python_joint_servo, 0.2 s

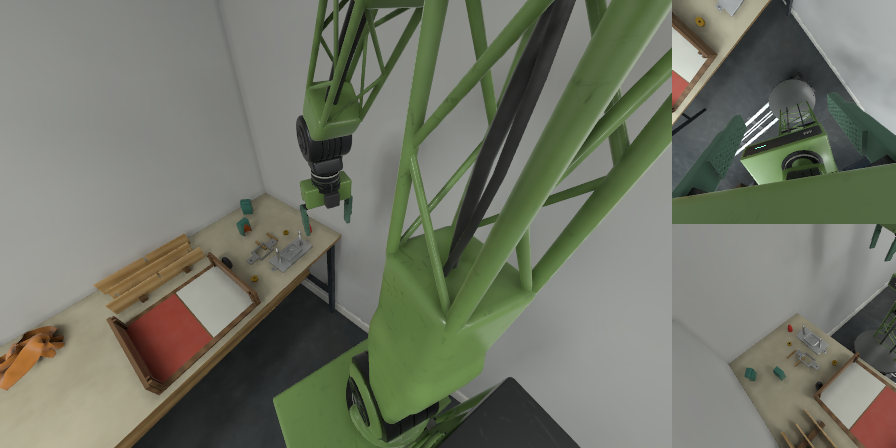R joints 8 -1 143 -2 37 0, 417 -52 456, 3 -2 -100, -11 -99 2, 104. Torso joints 816. Camera 11 154 882, 63 -36 -68, -50 -87 0
arm.servo_j([0.131, -0.023, 2.488, -0.033, 0.648, 0.003])
arm.gripper.move(0.104)
torso.move(0.816)

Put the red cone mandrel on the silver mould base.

arm.servo_j([0.126, 0.063, 2.464, -0.105, 0.566, 0.043])
